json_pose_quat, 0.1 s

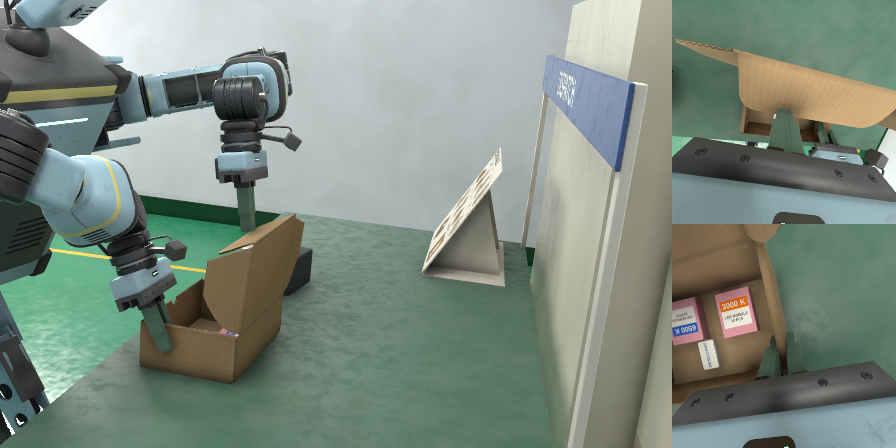R 435 -67 50, 42 5 -91, 13 -99 0, 9. L 479 99 212, 18 -6 -98, 12 -99 9, 0. Base. Camera 1068 -1090 552, -33 91 -24, 93 36 9
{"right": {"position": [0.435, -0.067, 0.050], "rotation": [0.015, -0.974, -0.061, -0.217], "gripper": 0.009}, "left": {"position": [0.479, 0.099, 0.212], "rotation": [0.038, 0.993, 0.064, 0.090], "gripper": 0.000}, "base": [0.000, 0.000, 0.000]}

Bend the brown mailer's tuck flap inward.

{"right": {"rotation": [0.012, -0.974, -0.060, -0.216], "gripper": 0.000}, "left": {"position": [0.469, 0.119, 0.251], "rotation": [0.055, 0.992, 0.070, 0.090], "gripper": 0.004}}
